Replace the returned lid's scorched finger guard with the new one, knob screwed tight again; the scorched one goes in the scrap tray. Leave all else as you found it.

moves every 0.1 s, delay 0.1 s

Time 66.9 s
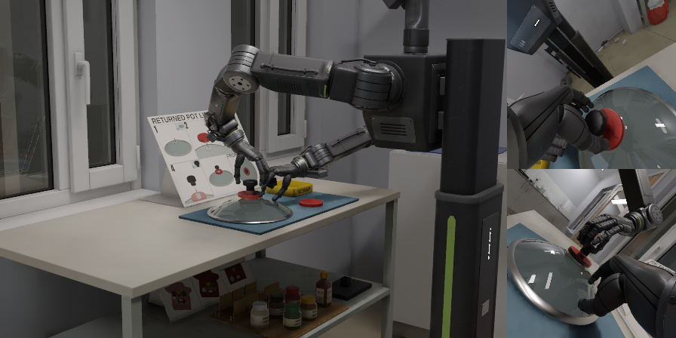C511 R513614762452585478423447464018t513518604i513561606m505536563r492534556l482533550e613567816 L499601743500600500406500534057t513496605i518426605m503426605r489425602l477424591e497519694

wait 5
R501499499
hold
hold
R501500500 Lt500496500i500504500m500505500r500505500l500505500
R501501500 L500500500
R501503500 Lt500496500i500504500m500505500r500505500l499505500
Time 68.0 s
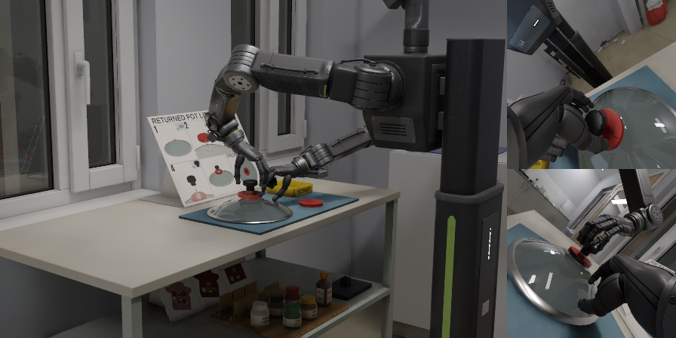C511 R513614762452585478423447464018t513518604i513561606m505536563r492534556l482533550e613567816 L499601743500600500406500534056t513495605i518426605m503426605r490426602l477425592e497519694

R501505500 L500499500500499501500t500496500i500504500m500505500r500505500l499505500
R501505500 L501499500t500496500i500505500m500505500r500505500l500506500
R501504500 Lt500496500m500505500r500505500l500506500
L501499500500499500500t500496500i500505500m500505500r500505500l500505500
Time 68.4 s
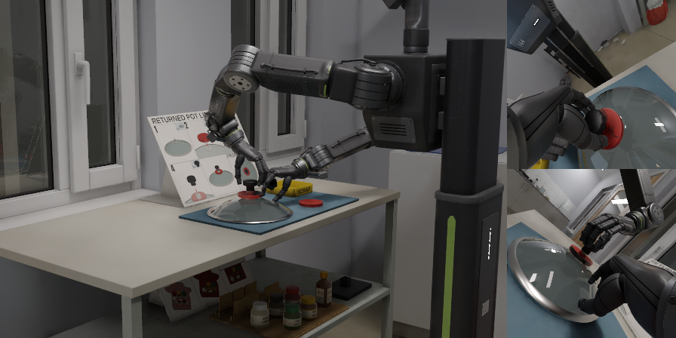C511 R514615762452585478423447464017t513519604i513561606m505536563r492534556l482533550e614568816 L499601744500600500406500534043t513490605i518433605m503434605r490433602l477434592e497519694

Rt500498501 L500500500500498500500t500496500i500505500m500505500r500505500l500506500
L500500499500495500500t500496500i500505500m500501500r500505500l500505500
Rt500497501 L500500499500490500500t500496500i500501500r500505500l500505500
Rt500496501 L500500499500478500500t500495499i500503499m500503499r500504500l500501500e492510477
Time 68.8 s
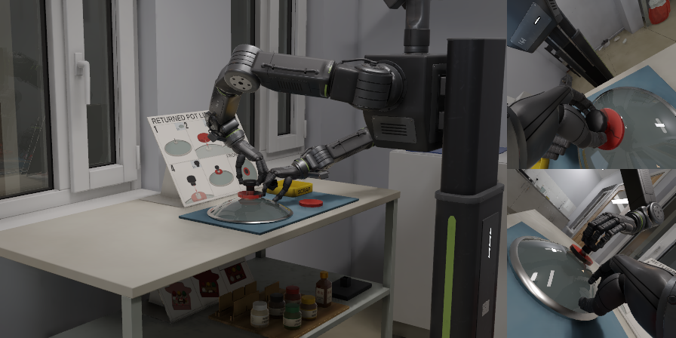C511 R514616763452585478423447464015t513521604i513561606m505536563r492534556l482533550e614568816 L499601744500600500405500532037t513486605i518436606m503436606r490439602l477440592e497520694

L500500499500465500500t501485497i500509498m500506498e488516463
Rt499495501 L501500499501448500500t503477494i499514497m500508498e485522445
Rt499494501 L501500499501435500500t503480495i499511498e487522433
L501499499501426500500t503478494i499512497
